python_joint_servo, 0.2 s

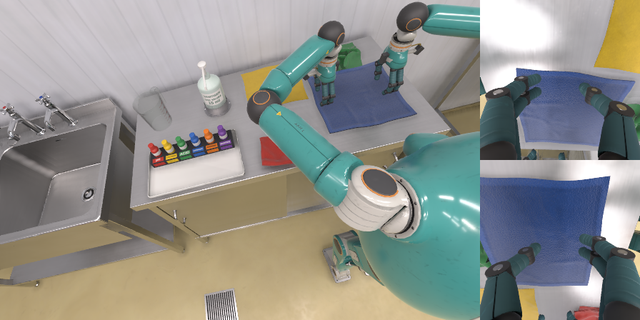R joints 88 43 -61 92 88 -99 -114, 476 -88 999, 0 0 -100, -100 -1 0, 59, tips 0 -39 145, 12 37 147, -12 37 147. L joints 88 48 -64 90 -90 96 61, 496 130 1000, 1 -1 -100, 100 1 1, 59, tips 0 39 145, 12 -37 147, -12 -37 147. Torso joints 483. Base. Camera -108 434 1665, 53 6 -85, -18 -97 -18
right.servo_j([1.534, 0.747, -1.072, 1.609, 1.544, -1.725, -1.982])
right.gripper.move(0.059)
right.move_thumb(0.000, -0.039, 0.145)
right.move_index(0.012, 0.037, 0.147)
right.move_middle(-0.012, 0.037, 0.147)
left.servo_j([1.541, 0.843, -1.111, 1.572, -1.565, 1.679, 1.057])
left.gripper.move(0.059)
left.move_thumb(0.000, 0.039, 0.145)
left.move_index(0.012, -0.037, 0.147)
left.move_middle(-0.012, -0.037, 0.147)
torso.move(0.483)
base.move(0.000, 0.000, 0.000)

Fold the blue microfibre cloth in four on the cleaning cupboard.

right.servo_j([1.528, 0.760, -1.072, 1.581, 1.537, -1.721, -2.025])
right.gripper.move(0.060)
right.move_index(0.012, 0.038, 0.147)
right.move_middle(-0.012, 0.038, 0.146)
left.servo_j([1.546, 0.823, -1.116, 1.542, -1.572, 1.675, 1.046])
left.gripper.move(0.060)
left.move_index(0.012, -0.038, 0.147)
left.move_middle(-0.012, -0.037, 0.146)
